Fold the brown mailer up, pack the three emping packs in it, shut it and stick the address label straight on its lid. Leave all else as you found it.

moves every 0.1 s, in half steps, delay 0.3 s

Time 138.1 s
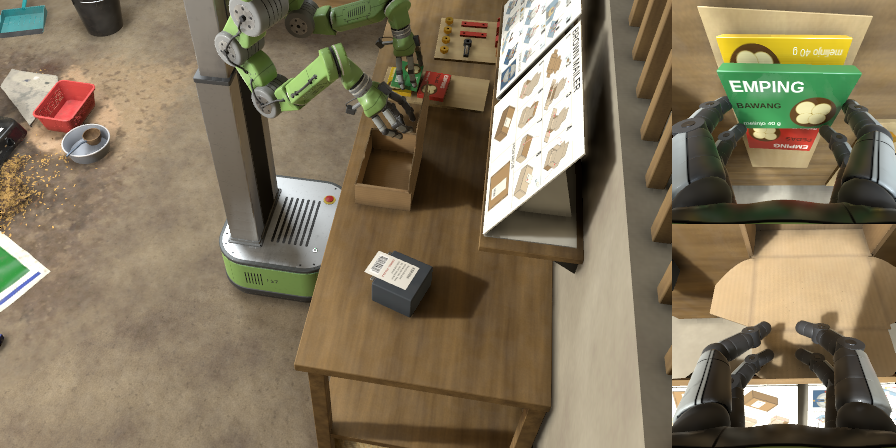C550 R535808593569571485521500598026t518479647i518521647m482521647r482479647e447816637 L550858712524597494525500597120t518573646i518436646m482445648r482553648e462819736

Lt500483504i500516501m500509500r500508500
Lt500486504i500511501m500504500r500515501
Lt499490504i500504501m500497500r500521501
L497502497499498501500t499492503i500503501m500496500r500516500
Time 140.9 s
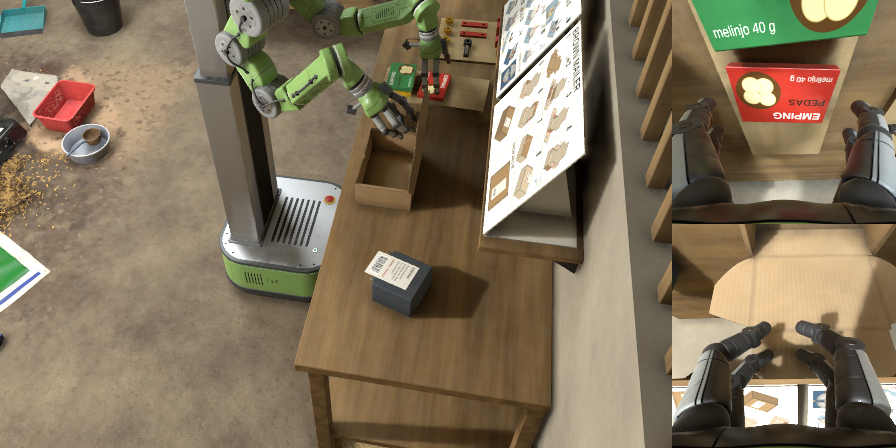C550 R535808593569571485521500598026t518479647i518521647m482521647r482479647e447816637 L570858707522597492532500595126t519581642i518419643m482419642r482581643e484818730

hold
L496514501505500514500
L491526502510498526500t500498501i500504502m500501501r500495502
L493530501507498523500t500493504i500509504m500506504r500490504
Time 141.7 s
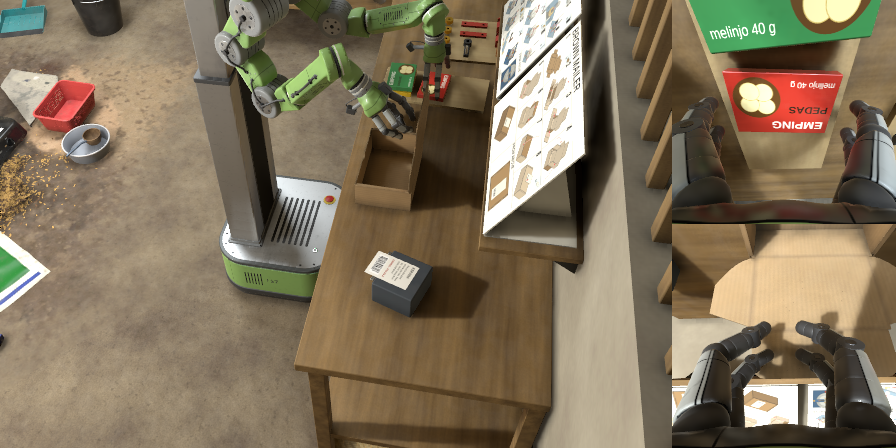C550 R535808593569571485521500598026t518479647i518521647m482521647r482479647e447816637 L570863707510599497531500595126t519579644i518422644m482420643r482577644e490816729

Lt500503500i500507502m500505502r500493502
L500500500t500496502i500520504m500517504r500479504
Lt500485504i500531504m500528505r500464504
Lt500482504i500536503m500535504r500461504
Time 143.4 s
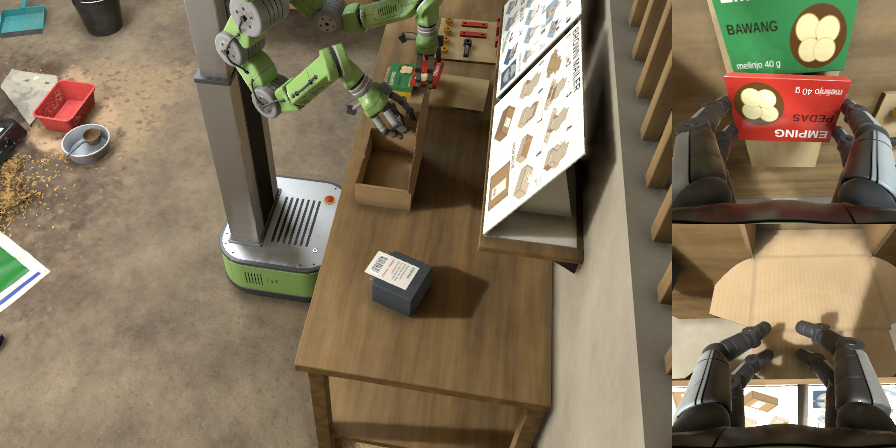C550 R535808593569571485521500598026t518479647i518521647m482521647r482479647e447816637 L563855709509600497529500596117t519569647i518436647m482436648r482568646e486814730

L450502515
L475502508
hold
L497500500
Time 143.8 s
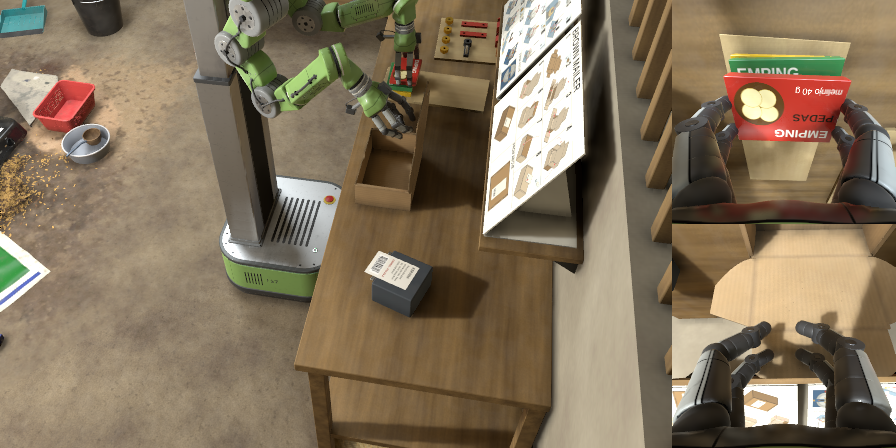C550 R535808593569571485521500598026t518479647i518521647m482521647r482479647e447816637 L545855714509600498523500597117t519569647i518436647m482436648r482568646e470816734

hold
hold
L497510500t500489503i500525503m500523503r500471504
L497518500t500496502i500508502m500508502r500490503
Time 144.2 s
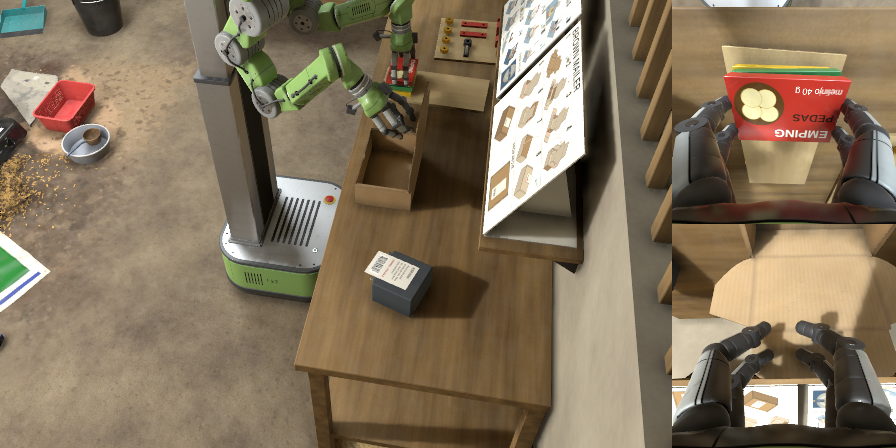C550 R535808593569571485521500598026t518479647i518521647m482521647r482479647e447816637 L543855714509600498523500597117t519569647i518436647m482436648r482568646e467816735

L497514500t500501500i500499500m500499500r500501500
Lt500501500i500499500m500499500r500501500
Lt500501500i500499500m500499500r500501500
L500504500t500501501i500499501m500499501r500501501
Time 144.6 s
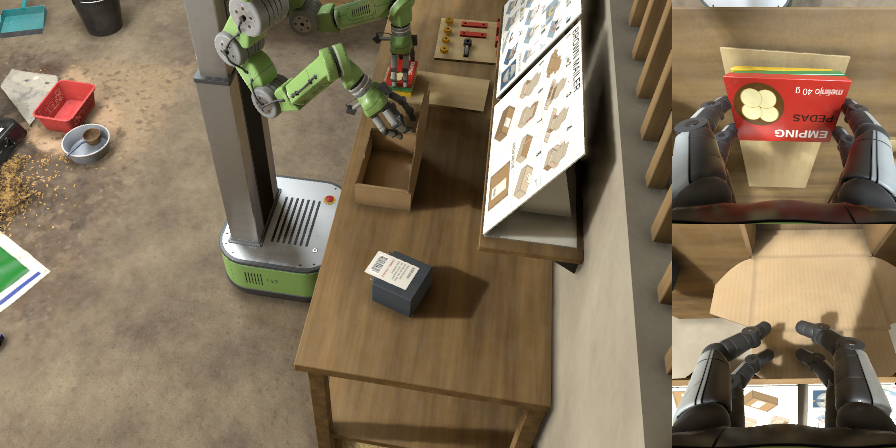C550 R535808593569571485521500598026t518479647i518521647m482521647r482479647e447816637 L543858714509600498523500597119t519571647i518435647m482435648r482569646e467817735

Lt500504499i500493500m500495500r500504500
L497498500t500510495i500487496m500487495r500510496
L497478500t500510494m500489495r500508496
L499460501500502500500t500495501i500504500m500502500r500494501
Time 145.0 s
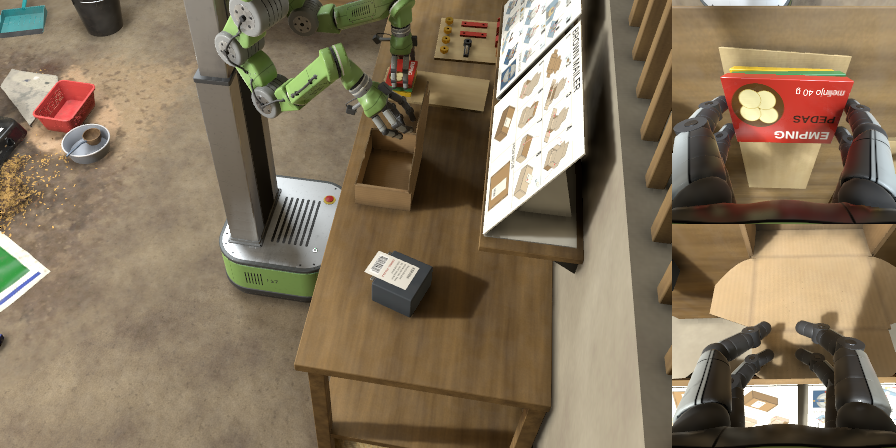C550 R535808593569571485521500598026t518479647i518521647m482521647r482479647e447816637 L543858714509600498523500597126t519574647i518432647m482431648r482572646e467817735

L499456501500512500500t500484504i500512502m500512502r500489503
L497466500501524501500t500487504i500511502m500511502r500491503
L499480501501542501500t500493501i500507501m500507501r500492501
L499494501503558503500t500497500i500505500m500505500r500494500
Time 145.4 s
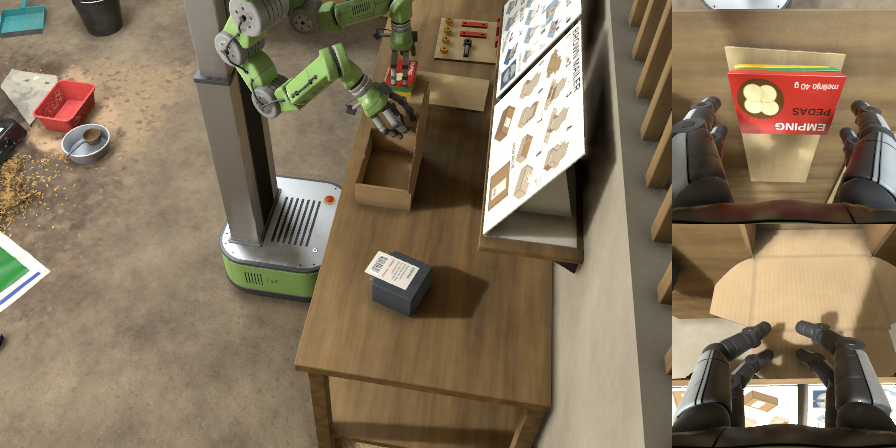C550 R535808593569571485521500598026t518479647i518521647m482521647r482479647e447816637 L543853714509600498524500597126t519578644i518425645m482424645r482575645e467816735

L497500503504566502500r500494500
L496500501504568502500
L496502501504568502500t500498500
L497500500503568503500t500499501i500505501m500505501r500495501
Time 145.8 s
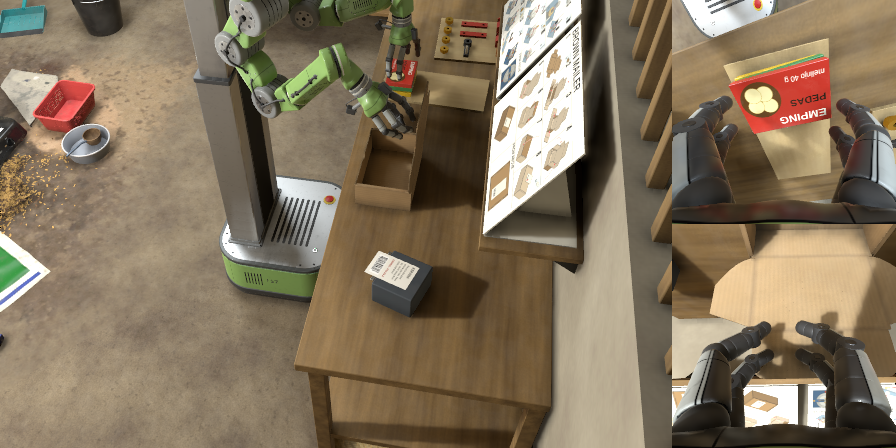C550 R535808593569571485521500598026t518479647i518521647m482521647r482479647e447816637 L543850714506600497555499584114t519566647i518436647m482436647r482565646e468812734

L497500500503566503500t500493502i500513502m500513502r500487502
L499500501504566502500t500499500i500501500m500501500r500499500
L499502501504566502500t500500499i500495499m500495499r500505499
L497500500504568502500
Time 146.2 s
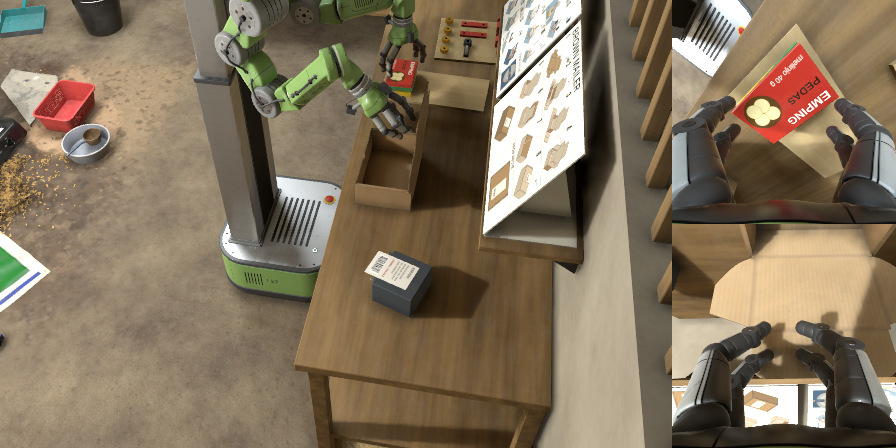C550 R535808593569571485521500598026t518479647i518521647m482521647r482479647e447816637 L543850714504600497585498553110t519564647i518438647m482438647r482562647e469809734

L496500501503566500500
L496500501503560500500r500501500
L496500501501538501500
L499500501500518500500
